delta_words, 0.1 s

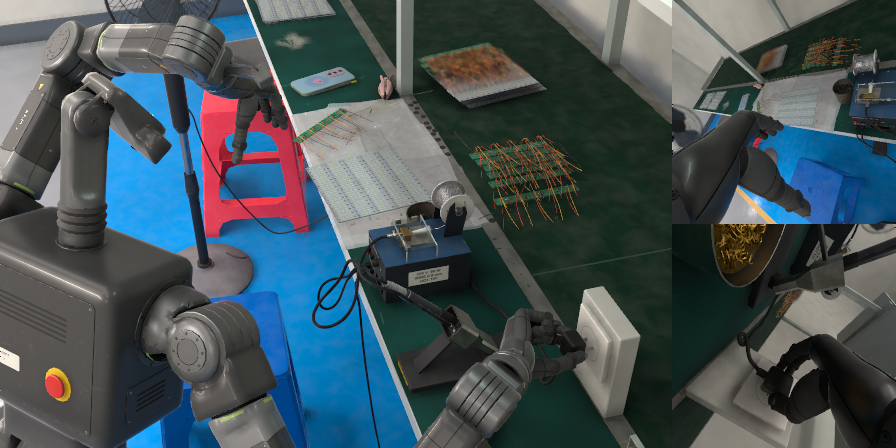R 294 890 897, 93 21 30, -32 8 95, 29, tips 16 24 124, 23 69 125, 7 68 125, -10 43 56, -22 42 51. L -150 708 1195, 0 100 0, -53 0 -85, 96, tips 15 12 123, 21 -106 124, 4 -106 125, -13 -107 122, -28 -104 102. Camera 999, -2 59 80, 100 4 0

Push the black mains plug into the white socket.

R right 3 away 1 tipaway 0 close 15t499540483i498479493m499481492r500500500l500500500 L right 0
